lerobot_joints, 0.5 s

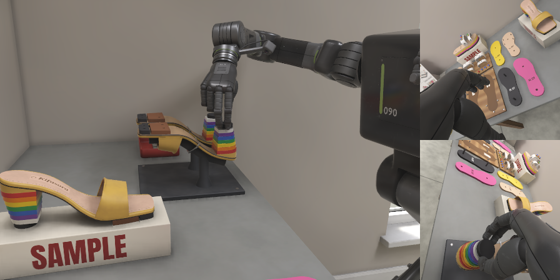R joints 120 73 -103 123 107 -57 -10, 404 -217 164, 0 1 -100, 54 84 1, 28, tips 15 25 124, 24 68 125, 6 68 125, -10 41 63, -21 40 57. L joints 119 71 -58 133 100 -107 63, 325 264 316, 0 0 -100, -100 0 0, 96, tips 15 12 123, 21 -106 124, 4 -106 125, -13 -107 122, -28 -104 102. Torso joints 216. Base. Camera 708 534 343, -32 -91 -27, -94 33 1
{"right_j1.pos": 120.4, "right_j2.pos": 73.4, "right_j3.pos": -103.1, "right_j4.pos": 123.2, "right_j5.pos": 106.9, "right_j6.pos": -57.1, "right_j7.pos": -9.7, "right_grip.pos": 29, "right_thumb_x.pos": 14.6, "right_thumb_y.pos": 24.9, "right_thumb_z.pos": 124.3, "right_index_x.pos": 24.3, "right_index_y.pos": 67.5, "right_index_z.pos": 125.3, "right_middle_x.pos": 6.3, "right_middle_y.pos": 68.1, "right_middle_z.pos": 125.2, "right_ring_x.pos": -9.6, "right_ring_y.pos": 40.7, "right_ring_z.pos": 63.3, "right_little_x.pos": -20.9, "right_little_y.pos": 39.9, "right_little_z.pos": 57.3, "left_j1.pos": 119.4, "left_j2.pos": 70.6, "left_j3.pos": -57.8, "left_j4.pos": 133.1, "left_j5.pos": 99.6, "left_j6.pos": -106.8, "left_j7.pos": 62.7, "left_grip.pos": 100, "left_thumb_x.pos": 15.1, "left_thumb_y.pos": 12.0, "left_thumb_z.pos": 123.1, "left_index_x.pos": 21.1, "left_index_y.pos": -105.7, "left_index_z.pos": 124.2, "left_middle_x.pos": 4.0, "left_middle_y.pos": -106.2, "left_middle_z.pos": 125.3, "left_ring_x.pos": -12.5, "left_ring_y.pos": -106.9, "left_ring_z.pos": 121.5, "left_little_x.pos": -28.1, "left_little_y.pos": -104.4, "left_little_z.pos": 102.2, "t1.pos": 215.9, "forward.pos": 0.0, "left.pos": 0.0, "turn_left.pos": 0.0}

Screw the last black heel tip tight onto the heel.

{"right_j1.pos": 126.5, "right_j2.pos": 67.3, "right_j3.pos": -106.4, "right_j4.pos": 138.0, "right_j5.pos": 70.8, "right_j6.pos": -73.3, "right_j7.pos": 68.5, "right_grip.pos": 14, "right_thumb_x.pos": 16.6, "right_thumb_y.pos": 36.5, "right_thumb_z.pos": 121.8, "right_index_x.pos": 23.3, "right_index_y.pos": 61.8, "right_index_z.pos": 123.8, "right_middle_x.pos": 6.2, "right_middle_y.pos": 61.4, "right_middle_z.pos": 122.8, "right_ring_x.pos": -10.0, "right_ring_y.pos": 40.6, "right_ring_z.pos": 58.3, "right_little_x.pos": -21.0, "right_little_y.pos": 40.2, "right_little_z.pos": 53.5, "left_j1.pos": 119.4, "left_j2.pos": 70.6, "left_j3.pos": -57.8, "left_j4.pos": 133.2, "left_j5.pos": 99.6, "left_j6.pos": -106.8, "left_j7.pos": 62.7, "left_grip.pos": 100, "left_thumb_x.pos": 15.1, "left_thumb_y.pos": 12.0, "left_thumb_z.pos": 123.1, "left_index_x.pos": 21.1, "left_index_y.pos": -105.7, "left_index_z.pos": 124.2, "left_middle_x.pos": 4.0, "left_middle_y.pos": -106.2, "left_middle_z.pos": 125.3, "left_ring_x.pos": -12.5, "left_ring_y.pos": -106.9, "left_ring_z.pos": 121.5, "left_little_x.pos": -28.1, "left_little_y.pos": -104.4, "left_little_z.pos": 102.2, "t1.pos": 215.9, "forward.pos": 0.0, "left.pos": 0.0, "turn_left.pos": 0.0}
